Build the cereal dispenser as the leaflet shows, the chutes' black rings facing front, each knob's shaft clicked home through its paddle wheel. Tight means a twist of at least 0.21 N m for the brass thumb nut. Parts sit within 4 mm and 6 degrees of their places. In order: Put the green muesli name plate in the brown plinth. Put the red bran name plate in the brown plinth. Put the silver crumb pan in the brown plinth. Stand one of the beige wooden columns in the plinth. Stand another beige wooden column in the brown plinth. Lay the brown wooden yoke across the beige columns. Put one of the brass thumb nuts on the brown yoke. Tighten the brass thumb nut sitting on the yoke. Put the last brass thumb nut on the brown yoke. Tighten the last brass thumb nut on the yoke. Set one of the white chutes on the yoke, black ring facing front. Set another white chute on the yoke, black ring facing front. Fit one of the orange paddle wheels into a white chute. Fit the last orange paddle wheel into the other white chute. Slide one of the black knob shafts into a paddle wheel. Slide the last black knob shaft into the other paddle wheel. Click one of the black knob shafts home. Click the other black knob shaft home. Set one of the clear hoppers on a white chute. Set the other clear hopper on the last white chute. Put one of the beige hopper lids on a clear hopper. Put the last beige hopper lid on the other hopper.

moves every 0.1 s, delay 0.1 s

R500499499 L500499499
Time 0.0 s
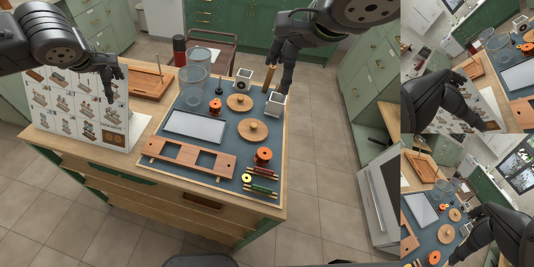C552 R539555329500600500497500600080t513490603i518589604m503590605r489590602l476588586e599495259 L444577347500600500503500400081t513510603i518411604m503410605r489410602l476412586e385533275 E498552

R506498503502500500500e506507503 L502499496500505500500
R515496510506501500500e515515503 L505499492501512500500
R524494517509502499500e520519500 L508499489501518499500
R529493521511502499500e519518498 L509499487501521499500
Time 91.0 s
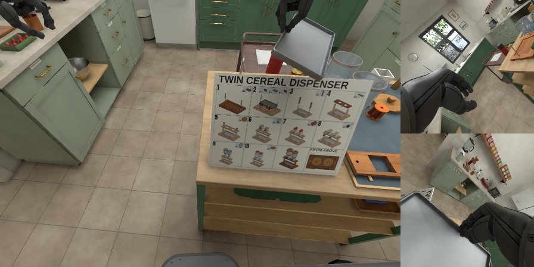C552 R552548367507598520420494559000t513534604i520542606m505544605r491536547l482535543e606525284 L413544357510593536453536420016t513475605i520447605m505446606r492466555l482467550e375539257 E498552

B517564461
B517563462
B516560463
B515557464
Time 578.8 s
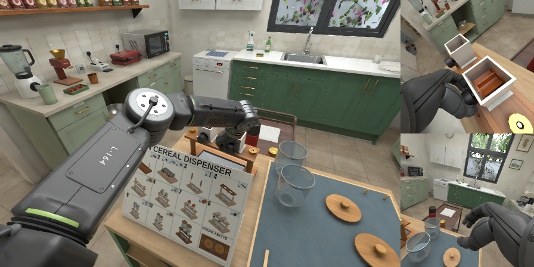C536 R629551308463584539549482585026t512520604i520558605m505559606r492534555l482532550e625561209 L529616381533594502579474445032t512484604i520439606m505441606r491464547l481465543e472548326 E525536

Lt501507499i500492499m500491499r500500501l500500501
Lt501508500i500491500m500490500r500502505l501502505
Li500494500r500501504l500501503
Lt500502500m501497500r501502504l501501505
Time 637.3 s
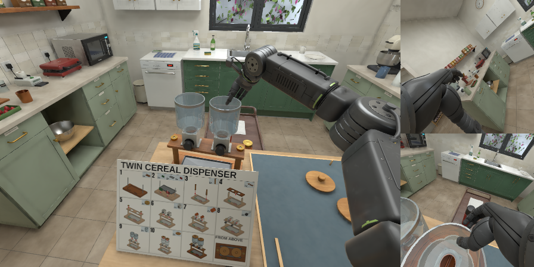C536 R527576404457590498524514596028t512519604i518559606m504559606r489560602l476561592e580549319 L373551315473586543546551427081t513526594i517396594m503395596r490395593l475399575e374537207 E477536

hold
R502488500
R503477501
R503467502
R503465502
R502474501
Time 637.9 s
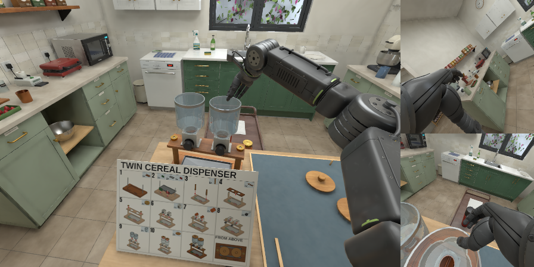C536 R528569405456590498524514596028t512519604i518559606m504559606r489560602l476561592e578546319 L373551315473586543546551427081t513526594i517396594m503395596r490395593l475399575e374537207 E477536

hold
R501494500
hold
R500498499
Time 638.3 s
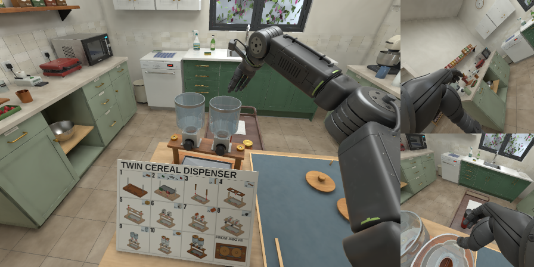C536 R528564406457590498524514596028t512519604i518559606m504559606r489560602l476561592e576545320 L373551315473586543546551427081t513526594i517396594m503395596r490395593l475399575e374537207 E477536

hold
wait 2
Rt500499500i500502500m500501500
Rt500493501i501509501m500505500r500496498l501499500
Rt500483501i501519501m500515501r501484489l503488496
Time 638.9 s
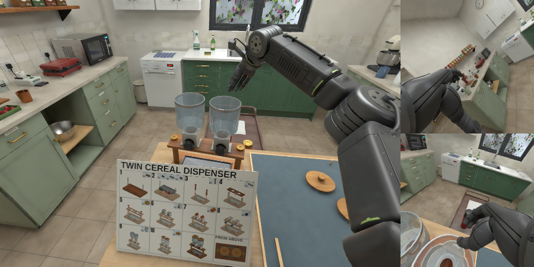C536 R528564406457590498524514596032t512517605i518563606m504561606r489559602l477561592e576545320 L373551315473586543546551427081t513526594i517396594m503395596r490395593l475399575e374537207 E477536

Rt500476499i502523499m501524500r502475472l505474483
Rt500478498i502519497m501524499r502479462l505474468
Rr501492469l501485466
Rm501507499r501499483l501498478
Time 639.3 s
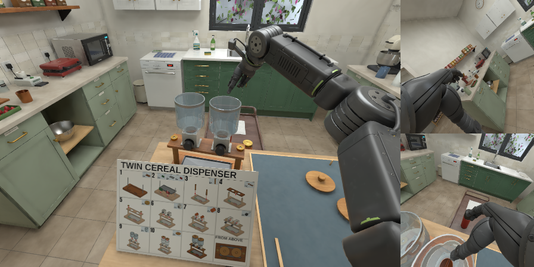C536 R528564406457590498524514596080t512491604i520587605m505588606r491533562l481531560e576545320 L373551315473586543546551427081t513526594i517396594m503395596r490395593l475399575e374537207 E477536

Ri500502500
Rr500500497l501501497
E496500
E477503
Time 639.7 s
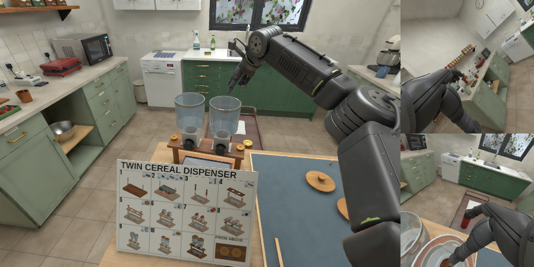C536 R527564406457590498523514596080t512489603i520589604m505590605r492534556l482533551e576545320 L373551315473586543546551427081t513526594i517396594m503395596r490395593l475399575e374537206 E477536

Rl500500499 E449506
E427509
E425509
E445507
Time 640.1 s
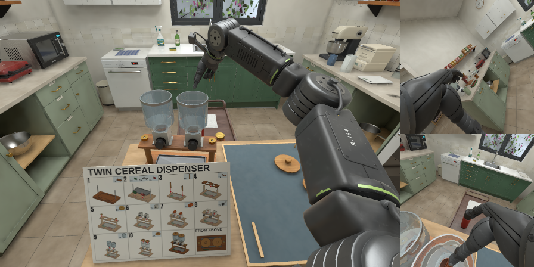C538 R481563407459590487498514599080t512489603i520589604m505590605r492533555l482533550e550544337 L355550280463586534563551441081t513526594i517396594m503395596r490395593l475399575e383537176 E462538

hold
hold
hold
hold
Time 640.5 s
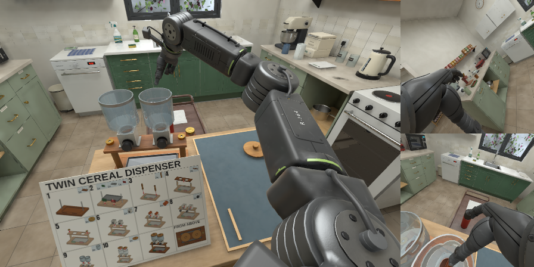C539 R462563405460590482488514598080t512489603i520589604m505590605r492533555l482533550e538544341 L350550265459586530569551448081t513526594i517396594m503395596r490395593l475399575e389536164 E456539

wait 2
R520497509501503495500t500501500i500496501m500498500
R539497518501506490500t500507501i500490501m500493500e503488498
R554500524502509487500t500512501i500486501m500488500e508484498
R560506525502510485500t500515501i500488500m500488500e511485496
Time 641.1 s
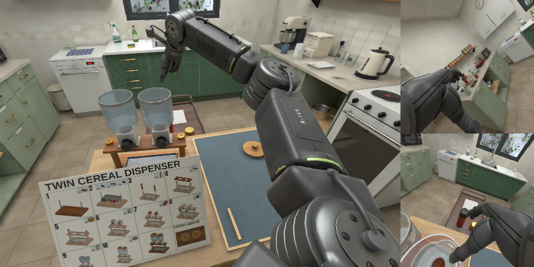C539 R471563409467593485494514599071t512496604i520579606m505582605r492533555l482533550e540541341 L350550265459586530569551448081t513526594i517396594m503395596r490395593l475399575e389536164 E456539

R561516522502509485500t500512500i500490500m500488500e515493498
R559525519501508485500t500505500i500496500m500495500e515501499
R556535515501507486500t500505500i500497500m500495500
R553540512501506486500t500507500i500498500m500498500
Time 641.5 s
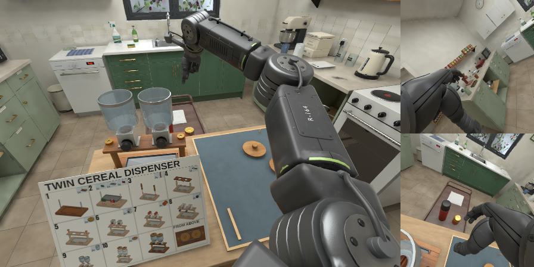C539 R490570416481598489505512599051t512507605i520570606m505572605r492533555l482533550e545540340 L350550265459586530569551448081t513526594i517396594m503395596r490395593l475399575e389536164 E456539

R553543508501506486500t502523497i499490499m500490498r500501498l500500499
R553544506501505486500t500503500i500498500m500498500r500501500l501500500
R554543504501505486500t500494500i500502500r500500501l500500501
R555541503501504486500l500500501
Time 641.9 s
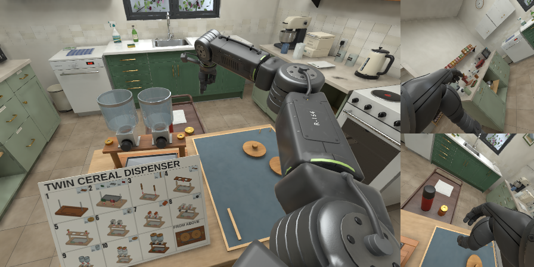C539 R507584419495599491513510599038t513516604i520566605m505568605r492534555l482533550e553545339 L350550265459586530569551448081t513526594i517396594m503395596r490395593l475399575e389536164 E456539

R555540501501503486500t500494500
R555540499501503486500
R554542497501502486500
R552544497501502486500e518511494
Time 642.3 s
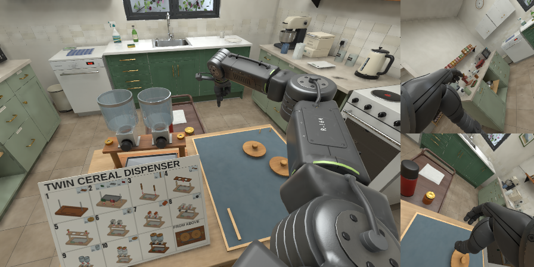C539 R525597419510599491518507598045t513510604i520568605m505569605r492534556l482533550e561550337 L350550265459586530569551448081t513526594i517396594m503395596r490395593l475399575e389536164 E456539

R550547496500502487500
R548549495500502488500
R546551494500501488500
R544553494500500488500
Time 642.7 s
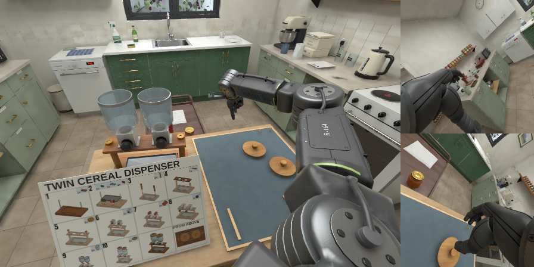C539 R541613418524597491520504598045t513510604i520568605m505569605r492534556l482533550e566554336 L350550265459586530569551448081t513526594i517396594m503395596r490395593l475399575e389536164 E456539

R543554493500500489500
R542555493500500489500
R541555493500500490500
R539552494501500490500
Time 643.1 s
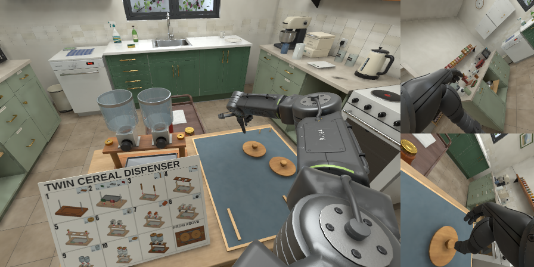C539 R555631417535593491521502598045t513510604i520568605m505569605r492534556l482533550e567560335 L350550265459586530569551448081t513526594i517396594m503395596r490395593l475399575e389536164 E456539

R528537495
R516520496501500496500
hold
R502501498500500499500
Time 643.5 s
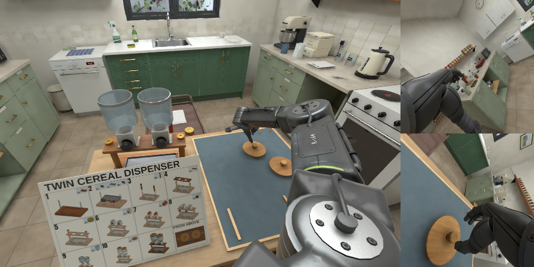C539 R562640415541591491521500598045t513510604i520568605m505569605r492534556l482533550e566563335 L350550265459586530569551448081t513526594i517396594m503395596r490395593l475399575e389536164 E456539

hold
hold
R505511497500501500500
R509522496
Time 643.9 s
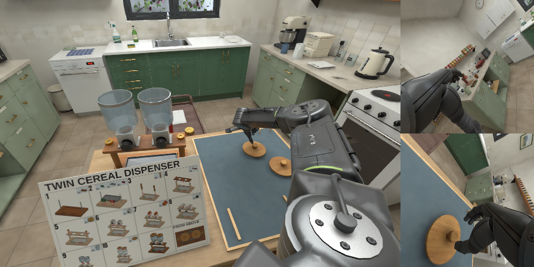C539 R563641415541591491521500598045t513510604i520568605m505569605r492534556l482533550e566564335 L350550265459586530569551448081t513526594i517396594m503395596r490395593l475399575e389536164 E456539

R512528495
R513528496
R511523496
R508517497
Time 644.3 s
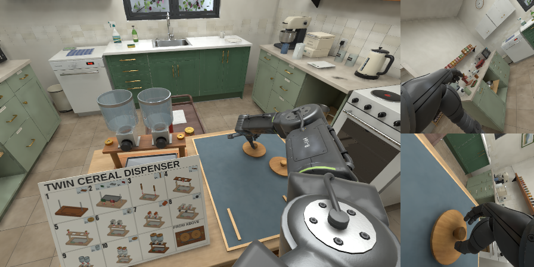C539 R566650414541591491522500598045t513510604i520568605m505569605r492534556l482533550e564568336 L350550265459586530569551448081t513526594i517396594m503395596r490395593l475399575e389536164 E456539

R505510497
hold
hold
hold
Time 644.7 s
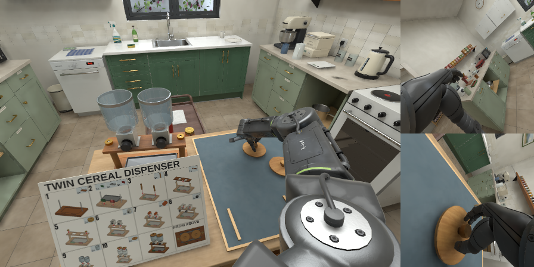C539 R567653414541591491522500598045t513510604i520568605m505569605r492534556l482533550e563569336 L350550265459586530569551448081t513526594i517396594m503395596r490395593l475399575e389536164 E456539

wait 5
Rt500506500i500495500m500495500
hold
Ri500495500m500495500
Rt500504500i500495500m500495500
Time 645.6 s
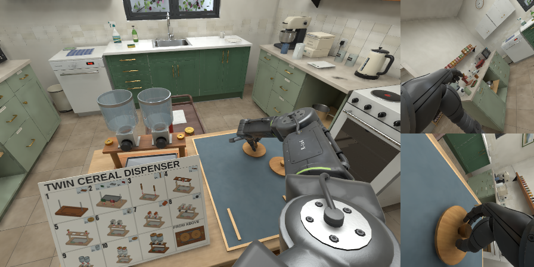C539 R567653414541591491522500598036t513515604i520563605m505564605r492534556l482533550e563569336 L350550265459586530569551448081t513526594i517396594m503395596r490395593l475399575e389536164 E456539

Rt500504500i500495500m500495500
Ri500495500m500495500
Rt500504500i500495500m500495500
Rt500504500i500495500m500495500
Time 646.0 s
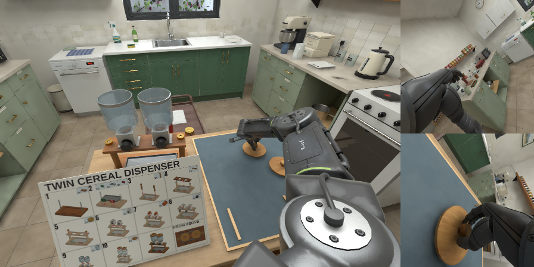C539 R567653414541591491522500598025t513519604i520557605m505558605r492534556l482533550e563569336 L350550265459586530569551448081t513526594i517396594m503395596r490395593l475399575e389536164 E456539

Rt500504500i500495500m500495500
Rt500501500i500498500m500499500
Rt500508498i500497499m500497498r500500499l500500499
R500499499t501515496i499494498m500494497r500500497l500500498
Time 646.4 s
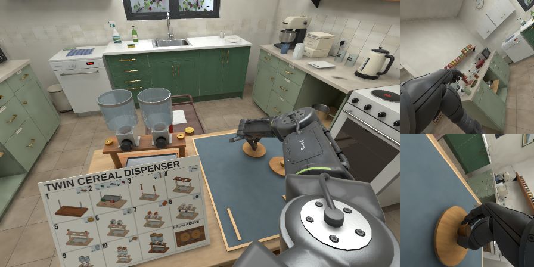C539 R567653414541591491522500598023t513520605i520555606m505556606r492534555l482533550e563569336 L350550265459586530569551448081t513526594i517396594m503395596r490395593l475399575e389536164 E456539

Rt502519494i499492497m500491496l501500498
Rr500500498l501500498
Ri499491497m499490497r500500498l501500498
Rr500500498
Rr500500498l500500498
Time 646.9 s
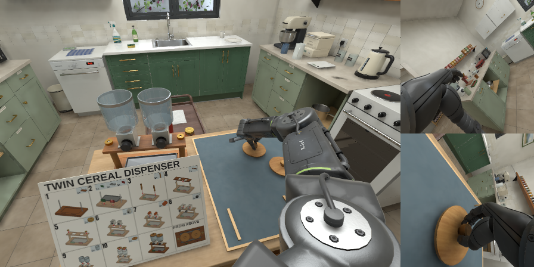C539 R567653414541591491522500598020t513522604i521554605m505556605r492534552l483533547e563569336 L350550265459586530569551448081t513526594i517396594m503395596r490395593l475399575e389536164 E456539

hold
Rr500500498l500500498
hold
hold
R498484499t501517495m500490496r500501498l500501499
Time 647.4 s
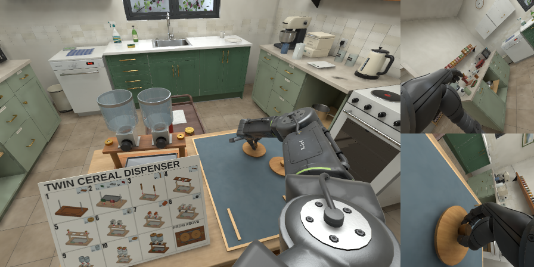C539 R567653414541591491522500598020t513522604i521554605m505556606r492533549l482533545e563569336 L350550265459586530569551448081t513526594i517396594m503395596r490395593l475399575e389536164 E456539

R495469499500499500500
R486453499499496501500e518476496
R477444499498494502500e518475495
R469439500498492503500r499501499l500501499e516476494
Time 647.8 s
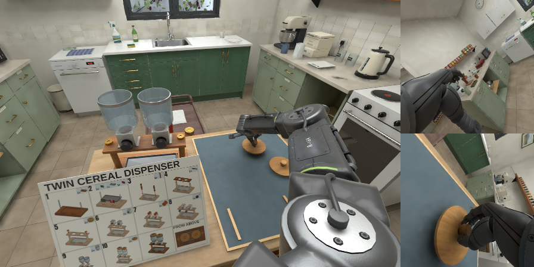C539 R565644414541591491520501598020t513522604i521554605m505555605r492534548l482534544e568563334 L350550265459586530569551448081t513526594i517396594m503395596r490395593l475399575e389536164 E456539

R465437500497491503500e511479497
R463436501497490504500
R462436501497490504500
R462436501497490504500
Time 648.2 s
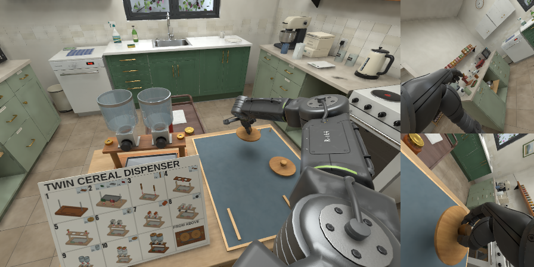C539 R554624415538592492510504599020t513522604i521554605m505555605r491535547l482535543e571557333 L350550265459586530569551448081t513526594i517396594m503395596r490395593l475399575e389536164 E456539

R462437500497489503500
R460437500497489503500
R459438499498488503500
R457440498498488504500
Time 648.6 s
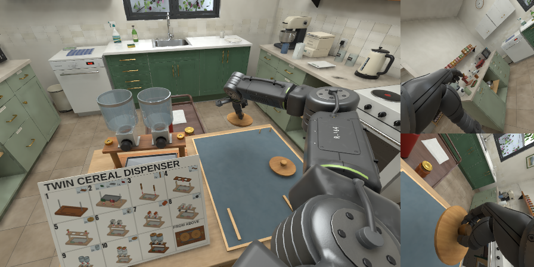C539 R541604416536593494498507600020t513522604i521554605m505555605r491535547l482535543e569552334 L350550265459586530569551448081t513526594i517396594m503395596r490395593l475399575e389536164 E456539

R455442497498486504500
R453444496498485504500
R450446495498483503500e474479508
R447449494498482503500e472478507
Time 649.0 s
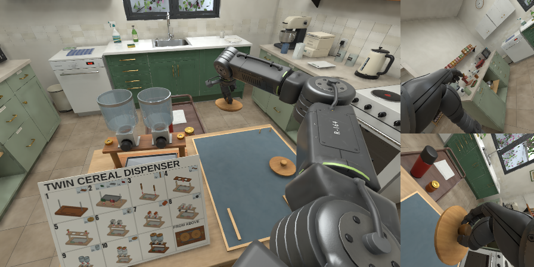C539 R526586416532595497482509598020t513522604i521554605m505555605r491535547l482535543e564547336 L350550265459586530569551448081t513526594i517396594m503395596r490395593l475399575e389536164 E456539

R445452492499481503500e472474505
R445453490500479503500e472470503
R445453488501479503500e472469501
R447452485501478503500e473469499
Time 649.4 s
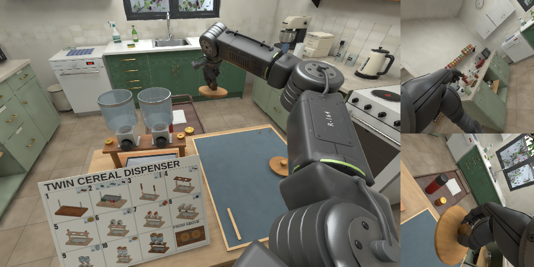C539 R509571414530595503461510592020t513522604i521554605m505555605r491535547l482535543e555538337 L350550265459586530569551448081t513526594i517396594m503395596r490395593l475399575e389536164 E456539

R448450483502478502500e473472498
R450450481503477502500e473474498
R452452479503477501500e475474495
R454459477504476501500e479478495
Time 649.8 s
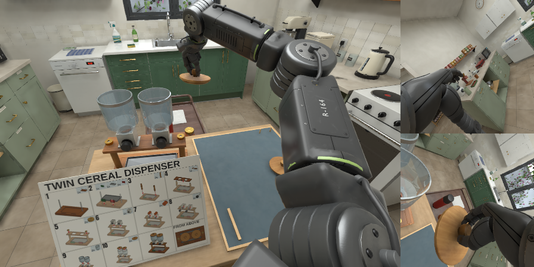C539 R492556410526596511440507579020t513522604i521554605m505555605r491535547l482535543e547530337 L350550265459586530569551448081t513526594i517396594m503395596r490395593l475399575e389536164 E456539

R456468475505476500500e484484495
R459483472506476500500e491493498
R461496470506476500500e496499500
R464511469507476499500
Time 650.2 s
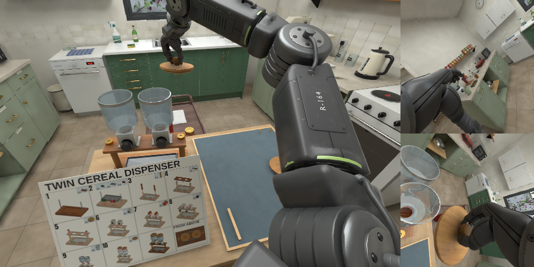C539 R477547403522595523421503561020t513522604i521554605m505555605r491535547l482535543e544526336 L350550265459586530569551448081t513526594i517396594m503395596r490395593l475399575e389536164 E456539

R467523468507476499500
R469532467508476499500
R472534468507477499500
R480525476505483499500
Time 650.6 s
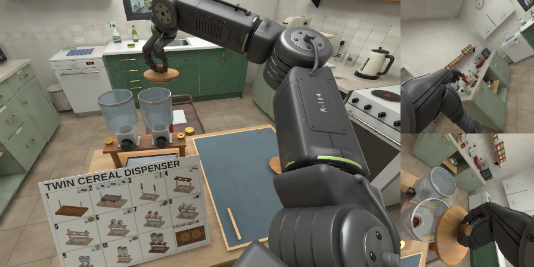C539 R466554393515592536408500538020t513522604i521554605m505555605r491535547l482535543e546529337 L350550265459586530569551448081t513526594i517396594m503395596r490395593l475399575e389536164 E456539

R489514486
hold
hold
hold
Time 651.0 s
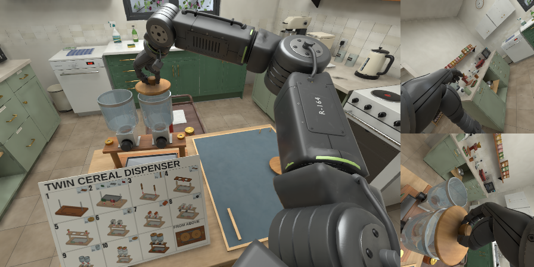C539 R462559389512591540404500528020t513522604i521554605m505555605r491535547l482535543e547531337 L350550265459586530569551448081t513526594i517396594m503395596r490395593l475399575e389536164 E456539

hold
hold
hold
R502499499
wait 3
R502503498501500500500
R502506498502500500500
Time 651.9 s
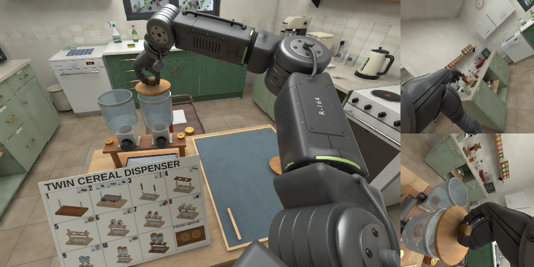C539 R462559389512591540404500527020t513522604i521554605m505555605r491535547l482535543e547531337 L350550265459586530569551448081t513526594i517396594m503395596r490395593l475399575e389536164 E456539

R502506497t500517495i497490497r500501500
hold
hold
hold
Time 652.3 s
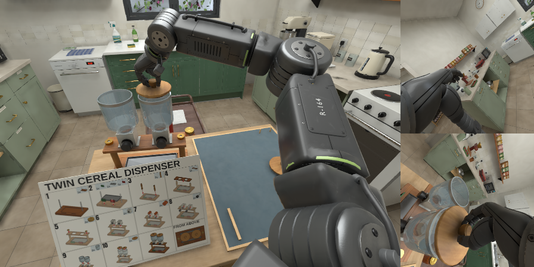C539 R462561389512590542404500528020t513522604i519554605m505555605r491536547l482535543e548532338 L350550265459586530569551448081t513526594i517396594m503395596r490395593l475399575e389536164 E456539

hold
R500500499i499491498
R500502499
R500504499501500500500
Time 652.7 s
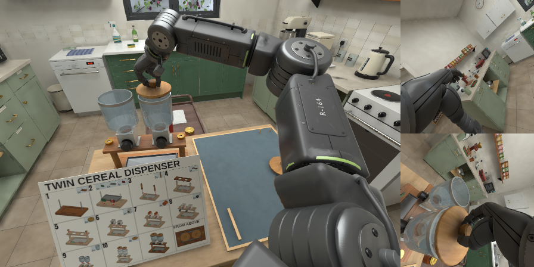C539 R462561389512590542404500528020t513522604i519554606m505555605r491536547l482535543e548532338 L350550265459586530569551448081t513526594i517396594m503395596r490395593l475399575e389536164 E456539

R501506499
R501507499
R501507499
R501506499
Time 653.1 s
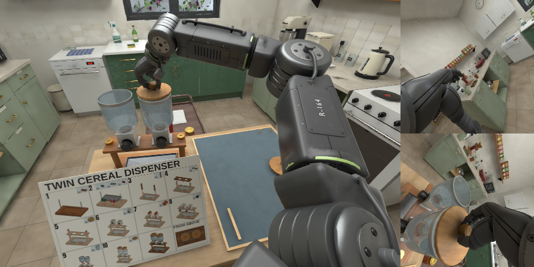C539 R462563389512590543404500527020t513522604i519554606m505555605r491536547l482535543e548533338 L350550265459586530569551448081t513526594i517396594m503395596r490395593l475399575e389536164 E456539

R501504499
hold
hold
hold
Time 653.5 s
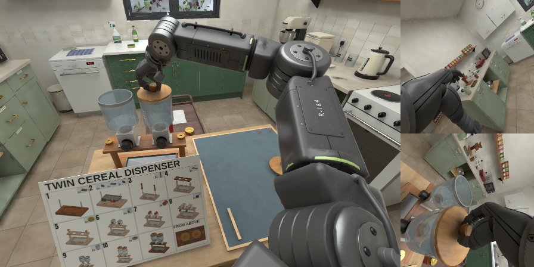C539 R462564389512590543404500528020t512522604i519554606m505555605r491536547l482535543e548533338 L350550265459586530569551448081t513526594i517396594m503395596r490395593l475399575e389536165 E456539

hold
Rt500508498i500496498m500495498
Rt500499500i500501500m500500501
Rm500501500
Rt500499500i500502501m500502500
Rt500498500i500503500m500502499
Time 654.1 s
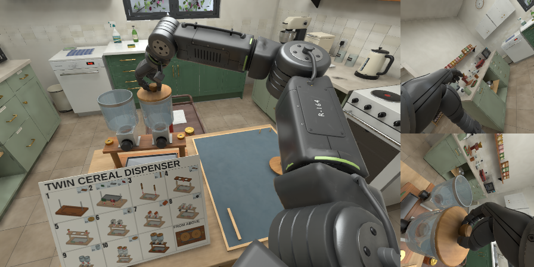C539 R462564389512590543404500527023t512520604i519555606m505557606r491536547l482535543e548533338 L350550265459586530569551448081t513526594i517396594m503395596r490395593l475399575e389536165 E456539

Rt500497500i500504500m500503500
Rt500492500i500510500m500508500r500498502l500499503
Ri500510500m500509500r500498505
Rr500500504l501498503
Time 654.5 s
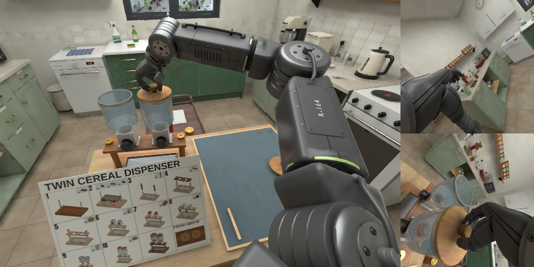C539 R462564389512590542404500528036t512514604i520563606m505563606r491535548l482534545e548533338 L350550265459586530569551448081t513526594i517396594m503395596r490395593l475399575e389536164 E456539

Rr500500503l501499503
Rl501499503
Rr500500502l500500502
R501499499
R501498499r500500502l500500501
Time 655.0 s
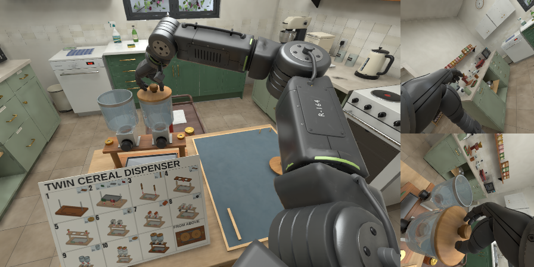C539 R462564389512590542404500528044t512511604i520567606m505568605r492534553l482533549e548533338 L350550265459586530569551448081t513526594i517396594m503395596r490395593l475399575e389536164 E456539

R501497499
R501496499
Rr500500501
hold
